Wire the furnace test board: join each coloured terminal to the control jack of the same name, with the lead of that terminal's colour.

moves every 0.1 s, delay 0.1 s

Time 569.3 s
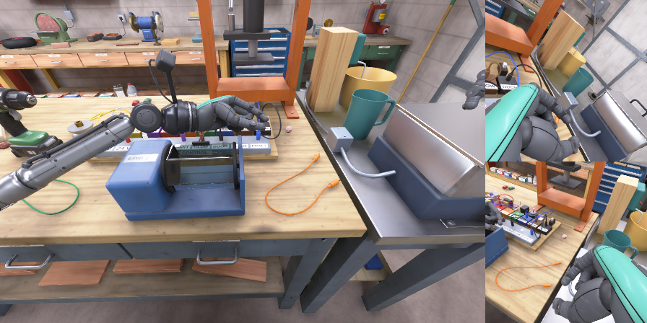C541 R587530313453588492482500598010t515529624i515564626m506544575r490540566l479539560e626549236 L513551343593531481481498402010t515471624i515435626m507457574r490460566l478461559e396557281 E507534

L523498506502487506500
L511497503
hold
hold
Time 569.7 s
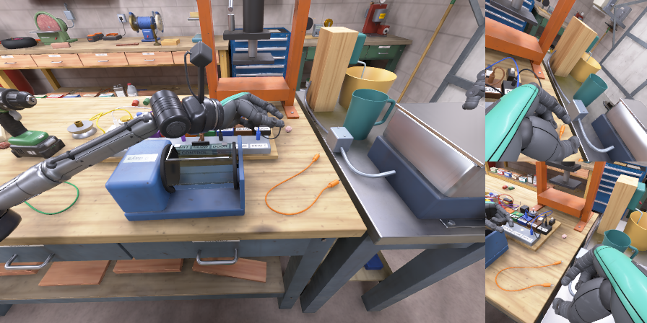C541 R587530313453588492482500598010t515529624i515564626m506544575r490540566l479539560e626549236 L520551345593536492492499400010t515471624i515435626m507457574r490460566l478461559e401558285 E507534

L499500500
L500500500e497491501
Le494480502
Le493475502
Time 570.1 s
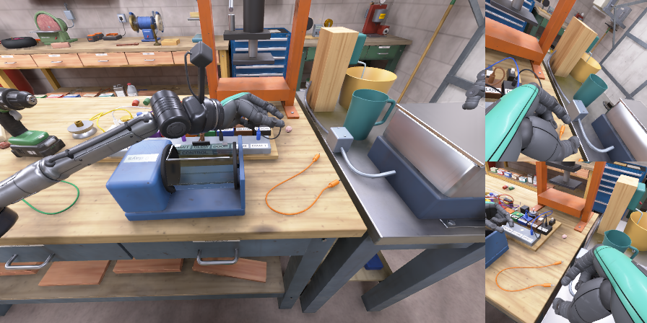C541 R587530313453588491482500598010t515529624i515564626m506544575r490540566l479539560e626549236 L520551345593536492492499400010t515471624i515435626m507457574r490460566l478461559e399554285 E507534

Le494475502
Le495475502
L500501500e496476502
Le497477501
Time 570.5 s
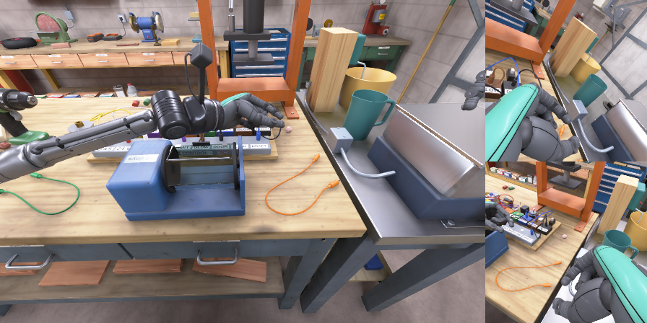C541 R587530313453588492482500598010t515529624i515564626m506544575r490540566l479539560e626549236 L520551345593536492492499400010t515471624i515435626m507457574r490460566l478461559e397543286 E507534

Le498479501
hold
hold
hold
